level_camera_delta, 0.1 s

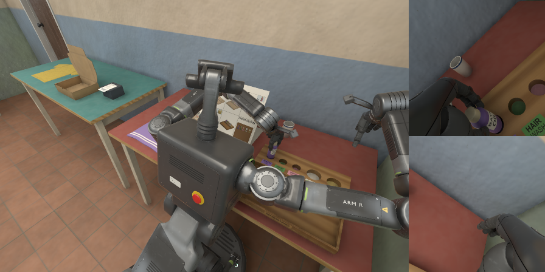R 578 488 575, 0 100 1, 61 0 79, 96, tips 15 -12 123, 21 106 124, 4 106 125, -13 107 122, -28 104 102. L 302 606 653, 0 100 0, -69 0 -72, 27, tips 15 -24 124, 24 -65 126, 7 -66 125, -10 -43 56, -22 -42 51. Base. Camera 707, -1 64 77, 100 2 0

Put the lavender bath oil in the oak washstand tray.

R500500500 L500510500500500500485t501485496i499509497m500506498r500500500l501500500
